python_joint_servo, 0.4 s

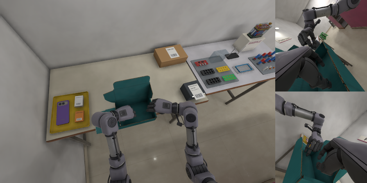R joints 25 4 107 65 -83 -52, 573 -90 925, 35 50 -79, 20 79 58, 0, tips 16 36 123, 21 58 124, 5 44 73, -11 40 65, -27 37 59. L joints 33 -14 93 40 -100 -72, 582 22 874, 28 -27 -92, 2 96 -28, 33, tips 18 -6 126, 22 -64 126, 5 -44 74, -11 -40 66, -27 -38 59. Torso joints 355. Base. Camera 342 78 1634, 45 -16 -88, -24 -97 5
right.servo_j([0.432, 0.078, 1.874, 1.140, -1.443, -0.916])
right.gripper.move(0.000)
right.move_thumb(0.016, 0.036, 0.123)
right.move_index(0.021, 0.058, 0.124)
right.move_middle(0.005, 0.044, 0.073)
right.move_ring(-0.011, 0.040, 0.065)
right.move_little(-0.027, 0.037, 0.059)
left.servo_j([0.576, -0.236, 1.619, 0.702, -1.739, -1.264])
left.gripper.move(0.033)
left.move_thumb(0.018, -0.006, 0.126)
left.move_index(0.022, -0.064, 0.126)
left.move_middle(0.005, -0.044, 0.074)
left.move_ring(-0.011, -0.040, 0.066)
left.move_little(-0.027, -0.038, 0.059)
torso.move(0.355)
base.move(0.000, 0.000, 0.000)

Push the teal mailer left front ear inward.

right.servo_j([0.524, -0.041, 1.754, 0.995, -1.664, -1.160])
right.gripper.move(0.009)
right.move_thumb(0.015, 0.029, 0.125)
right.move_index(0.022, 0.064, 0.125)
right.move_middle(0.005, 0.044, 0.074)
right.move_ring(-0.011, 0.040, 0.066)
right.move_little(-0.027, 0.038, 0.060)
left.servo_j([0.604, -0.129, 1.793, 0.812, -1.847, -0.933])
left.gripper.move(0.011)
left.move_thumb(0.015, -0.028, 0.124)
left.move_little(-0.027, -0.037, 0.059)
